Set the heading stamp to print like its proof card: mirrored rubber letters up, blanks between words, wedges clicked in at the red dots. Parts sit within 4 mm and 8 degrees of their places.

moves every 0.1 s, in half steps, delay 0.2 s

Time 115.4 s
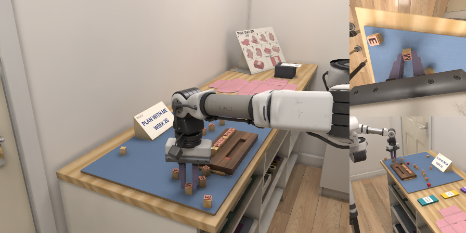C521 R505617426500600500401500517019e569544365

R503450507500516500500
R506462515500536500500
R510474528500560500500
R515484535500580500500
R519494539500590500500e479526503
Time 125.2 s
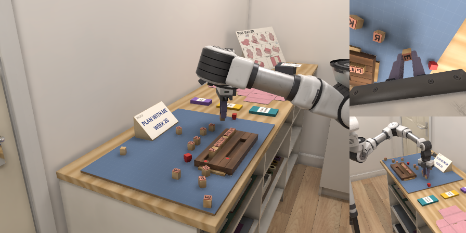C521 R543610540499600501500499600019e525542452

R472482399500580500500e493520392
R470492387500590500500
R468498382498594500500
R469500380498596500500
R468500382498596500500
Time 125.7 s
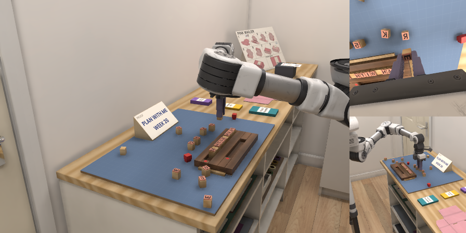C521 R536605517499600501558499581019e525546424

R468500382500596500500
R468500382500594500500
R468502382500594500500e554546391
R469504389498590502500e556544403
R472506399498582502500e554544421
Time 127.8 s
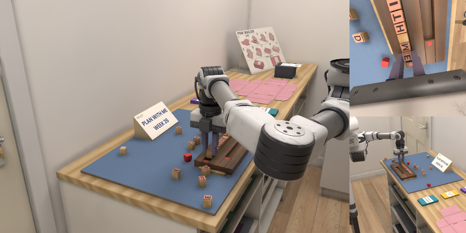C521 R522613464500600501587501452019e546567378

R500506500
hold
hold
R500500500500500500512
hold
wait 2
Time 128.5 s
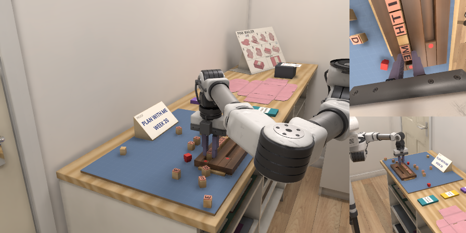C521 R523615465500600501588501452019e546568378

hold
hold
R500490500
R500470500
R496462501500494500500
R490470503500482500500
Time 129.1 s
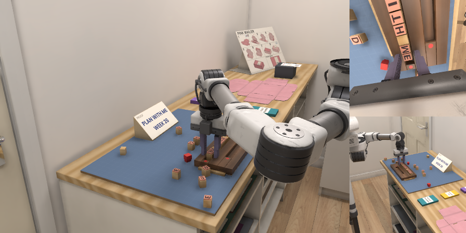C521 R523613465500600501588501452031e546566378

R479484503500462500500
R467492505500438500500
R458500508498420500500
R452504509498410500500
R452510509500412500500
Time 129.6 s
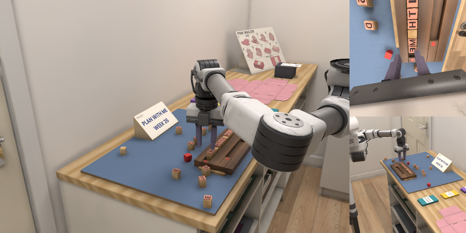C521 R517608466499600501599501483031e544561381

R456514508500418500500e485498518
R467516505500436500500e488506514
R479512505500456500500
R488508502500476502500
hold
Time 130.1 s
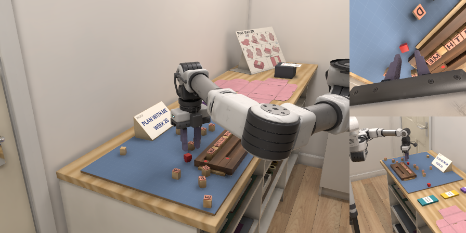C521 R507611468500600500587500550031e541560385

hold
hold
R500516500500500500500
R500532498
R500532498
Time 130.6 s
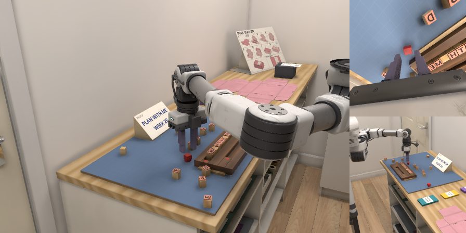C521 R506611468499600500583501556031e540561385

R500522500
R500512502
hold
hold
hold
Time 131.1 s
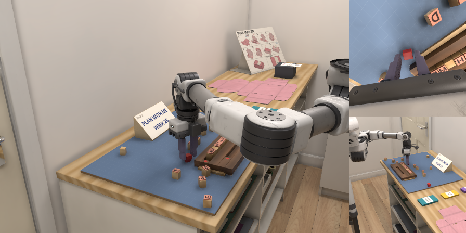C521 R506618468499600500583501556031e540563385

R500500498500500500469
hold
hold
hold
hold
hold
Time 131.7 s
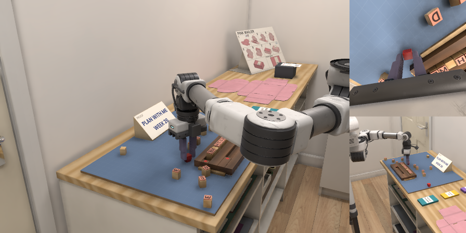C521 R506618467499600500583501556019e541563385

R500486500
R500460500
R502446498500506500500
R507450497500516500500
R517462492500536500500
R528472486500562500500
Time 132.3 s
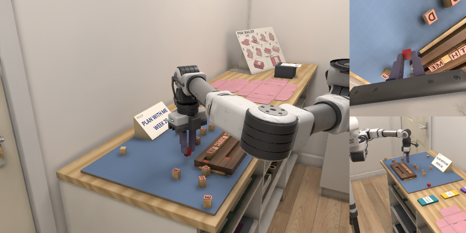C521 R506610467499600500585501553019e541559385

R537484481500582500500
R542496478500590498500
R541506480500590498500e520530475
R537510481500582500500e519524478
R528510486500564500500e521490481
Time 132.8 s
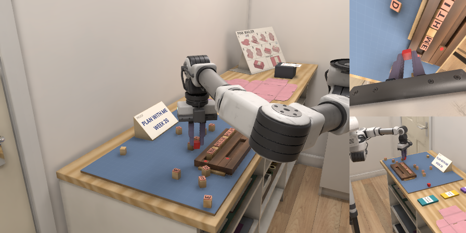C521 R515605463499600500600501493019e546561379

R518506488500542500500e518476486
R511504493498524500500e509486491
Re500498500
hold
hold
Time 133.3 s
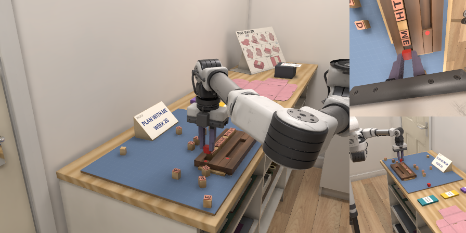C521 R520607460499600500588501452019e549560376

hold
R498514500
R498526500
R500528500
R502520500502500500500
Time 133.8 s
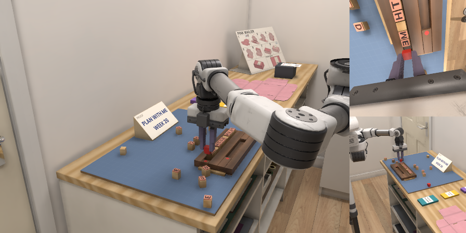C521 R520609460499600500588500452019e549561376

R502516502
R500514502
R500512500
R500508500
R500506500
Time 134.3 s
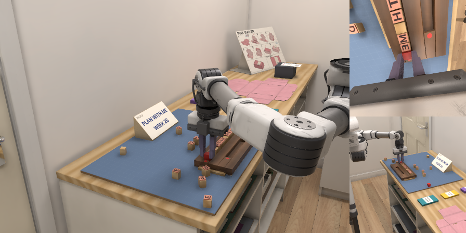C521 R520614460499600501588501452019e549563375

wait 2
R500506500
R500512500
R500516500
R500520500
hold
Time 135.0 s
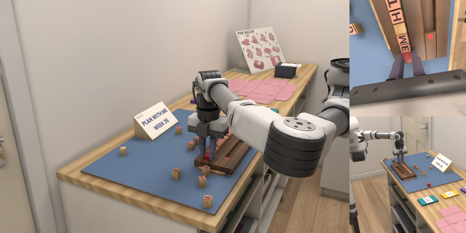C521 R520615460499600501588501452019e549564375

hold
R498508500
R498500500
R498498500
hold
hold
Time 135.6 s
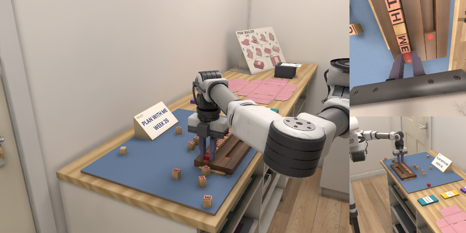C521 R520615460499600500588501452019e549564375

R500500500
hold
hold
hold
R500500500500500500512
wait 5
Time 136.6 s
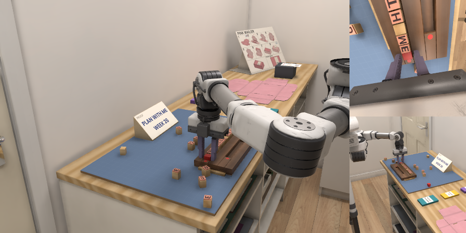C521 R520615460499600500588501452031e549563375

R500492500
R500474500500500498500
R497462504500496498500
R494466511500484500500
R490480527500466500500
R485492550500442500500
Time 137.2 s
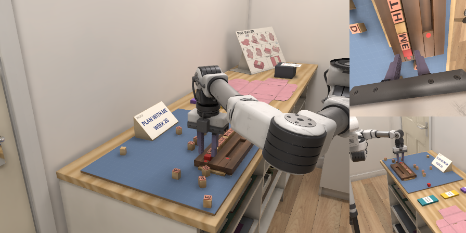C521 R520609461500600501589501454031e548560377

R478498568500420500500
R475500577500406500500
R473502579500400500500
R472502581500400500500
R474500583500400500500
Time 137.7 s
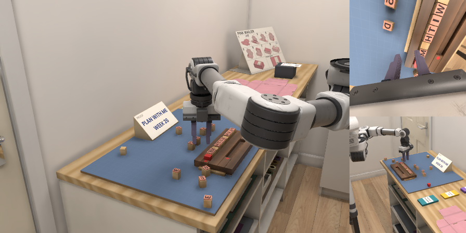C521 R515608476500600500599500516031e537553391

R474500583500400500500
R474500581500400500500
R472500581500400500500
R472500581500398502500
R472502581500398502500e478494582
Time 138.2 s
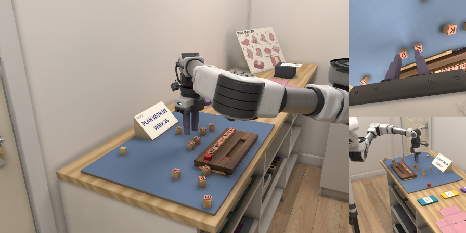C521 R508608498500600500549500587031e528547413

R475504579502404502500e483496578
R478512572502414500500
R480516558500428500500
R486516538500450500500
R493512523500470502500
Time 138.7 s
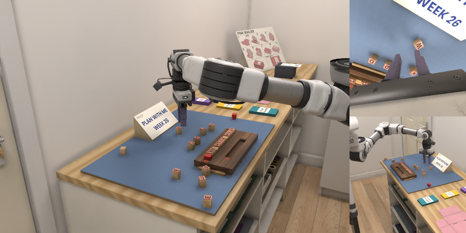C521 R501609518500600500468500595031e524546432

R497506510
hold
hold
hold
R500516500
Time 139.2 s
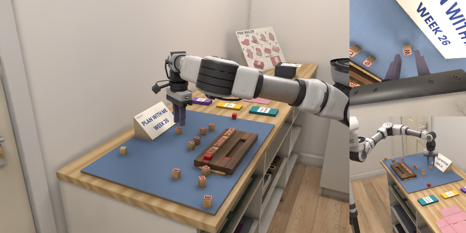C521 R500611522499600500451500587031e523546436

R500530500
R502534500
R502522500
R500510500
hold
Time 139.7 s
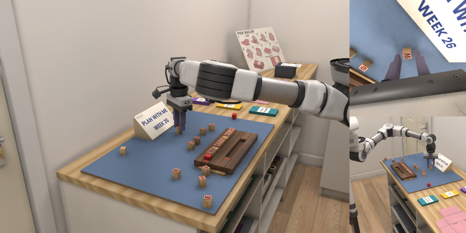C521 R500617522499600500451500587031e523549436

hold
hold
R500500500500500500469
hold
hold
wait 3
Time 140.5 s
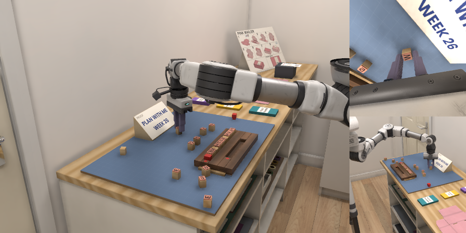C521 R500617522499600500451500587019e523549436

R500486500
R500462500
R505448497502506500500
R511450493500516500500
R527462484500538500500
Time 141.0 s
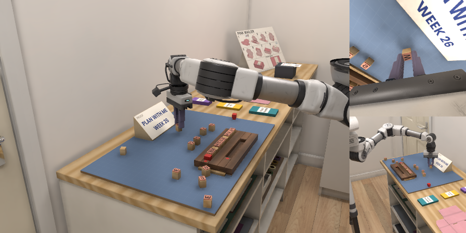C521 R500611522499600501452499588019e523546435

R544472474500564500500
R560484464500584500500
R568492461500594498500
R570498460500600498500e505518452
R570500460498600500500e505522454
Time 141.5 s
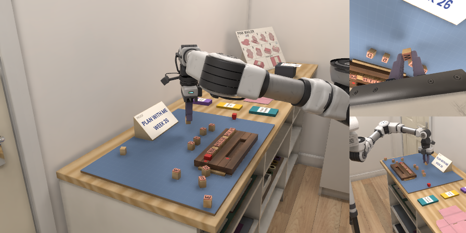C521 R512604515499600501509499600019e525544426

R570500460500600500500
R570500460500600500500
R570500460500600500500
R570500460498600500500
R570500460498600498500
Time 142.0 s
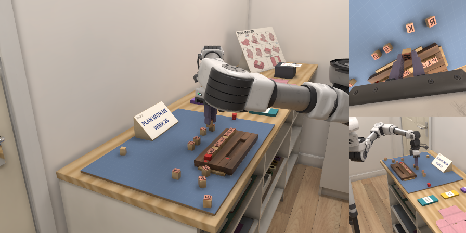C521 R530605504499600501584500554019e527549414

R568500459498600498500
R566502463500594500500
R559508466500586500500e503532478
R546510472500568500500
R531510482498544498500
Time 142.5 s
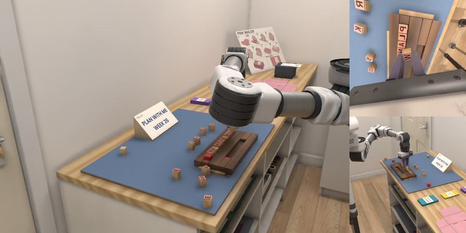C521 R548605494499600501596501472019e529555406

R518506490498524500500
R507504497500510500500
hold
R500500500
hold
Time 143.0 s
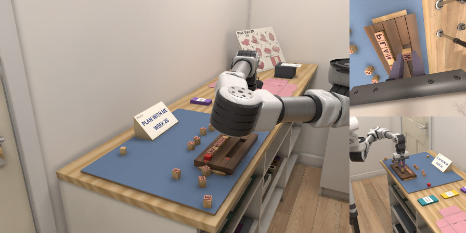C521 R552607492499600501587501451019e529557405

R500506500
R498520502
R500528502
R500524500
R500518500
R500516502
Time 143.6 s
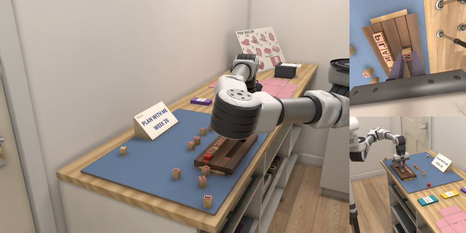C521 R552611492500600501587501452019e529559405

R502514502
R500512502
R500508500
hold
hold
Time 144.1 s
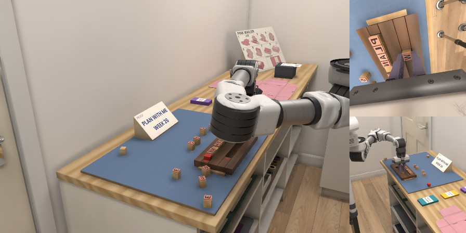C521 R552614492500600501587501452019e528561405

hold
R500500500500500500512
hold
hold
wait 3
R500490500
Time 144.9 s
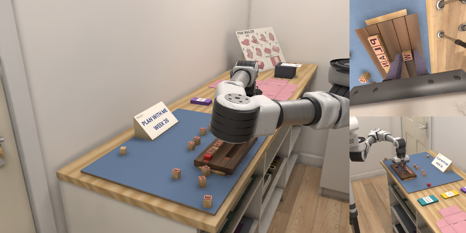C521 R552615492499600501587501452031e528561405

R500472500
R494462497500494500500
R489468492500484500500
R476482482498462500500
R462494468498438500500
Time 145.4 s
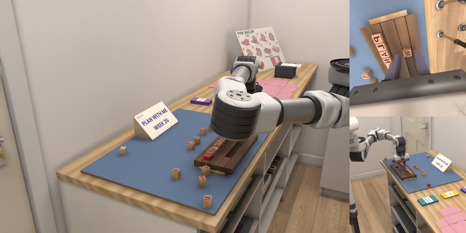C521 R552609492499600501589501454031e529558404

R451500459500420500500
R444500454500410500500
R442500451500406500500e536496445
R442500451500406500500e538492447
R442500451500406500500e537488453
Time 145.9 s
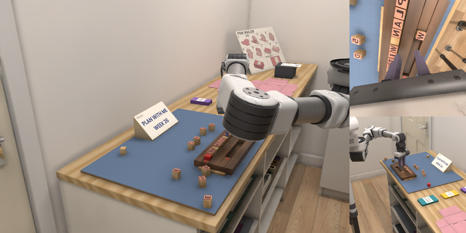C521 R540608482500600500599500516031e537555391

R442500451500406500500e534488462
R442500451500406500500e533486466
R442502451500406500500e533484468
R442502451498406500500e528484474
R442500451498406500500
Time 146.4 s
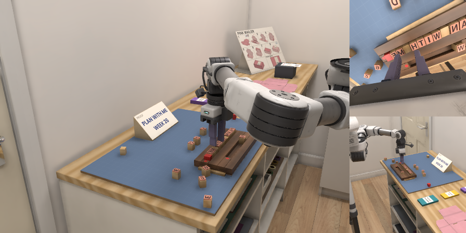C521 R525608469500600501553500585031e546551381

R442500453500404500500
R442500451500404502500
R442500451498406502500
R442500451498406500500
R444506454500410500500
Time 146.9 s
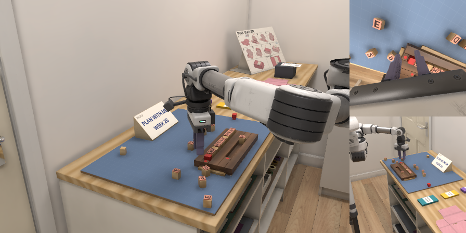C521 R510608456499600500470500595031e552547376

R451514459500420500500
R462518468500438502500
R475516478500458502500e500506498
R486510488500476500500e498508500
Re498506500
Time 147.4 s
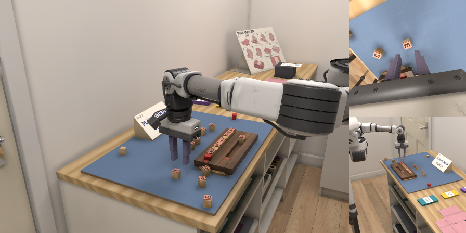C521 R498610446499600500416499554031e553546375

hold
hold
hold
R500516500
R502530500
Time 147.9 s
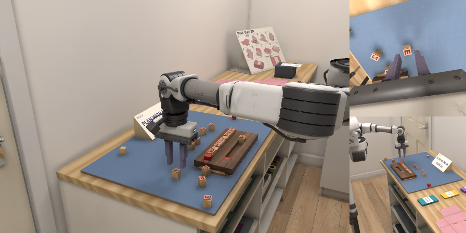C521 R497611445500600500412500548031e553546375

R502532502
R500522502
R500512500
hold
hold
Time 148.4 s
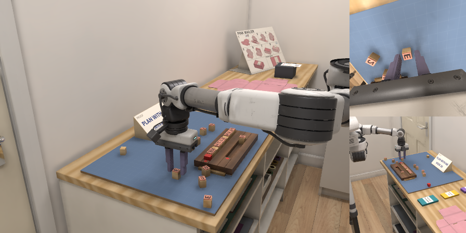C521 R497617445500600500412500548031e552549375

hold
R500500500498500500469
hold
hold
hold
hold
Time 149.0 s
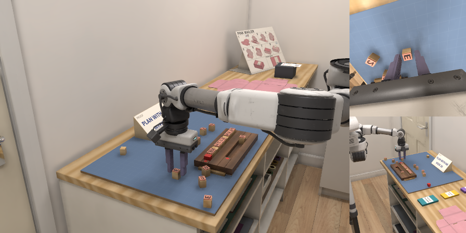C521 R497617445500600499412500548020e552549376

hold
R500486500
R500460500
R504446503500506502500
R509452507500516500500
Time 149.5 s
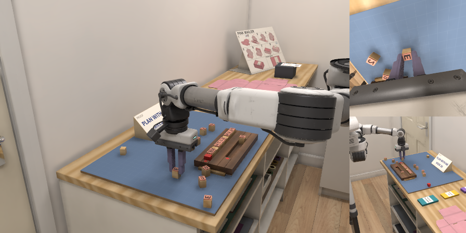C521 R497614445500600499412500548019e553547376

R520464517500536500500
R534474529500560500500
R547482537500580500500
R555492542500590498500e492518501
R556498544500594498500
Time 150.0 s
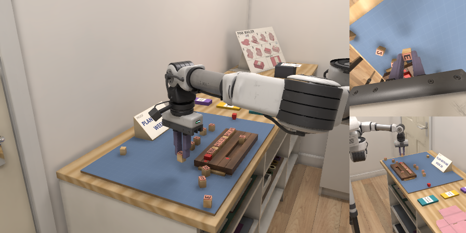C521 R504605451499600499439500579019e553544376

R556502544500596498500
R554500544500596500500
R554500544500594500500
R556500544500594498500
R556500544500594498500
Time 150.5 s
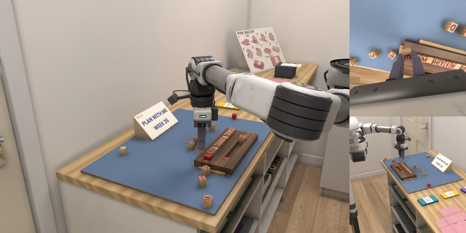C521 R518605462499600499519501598019e549548378

R556500544500594498500
R554500544500594500500e467524530
R554500544500596500500
R554500544500596498500
R557500542500594498500
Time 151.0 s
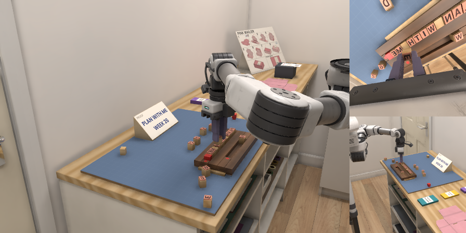C521 R533605474499600499587501549019e542553385

R557500542500594498500
R553502542500590500500
R547508537500580500500
R536512529500562500500
R525510520500542498500
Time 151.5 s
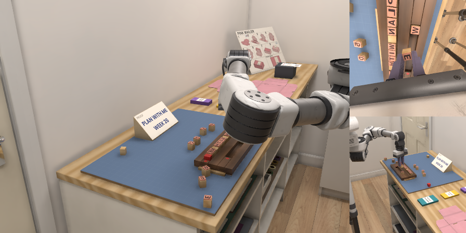C521 R546605485499600500596501471019e533557397

R515506510500524498500
hold
hold
hold
R498514500
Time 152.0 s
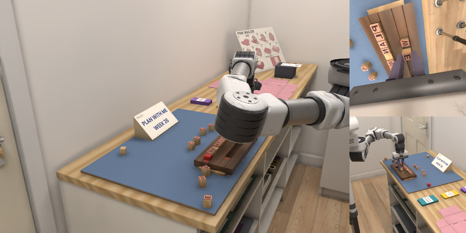C521 R550607488499600500587500451019e531559401

R498526500
R500528502
R500520502
R500516502
R502514500
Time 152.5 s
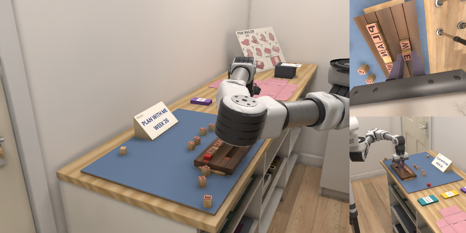C521 R550612488499600500588500452019e530561401

R502514502
R500512502
hold
hold
R500500500
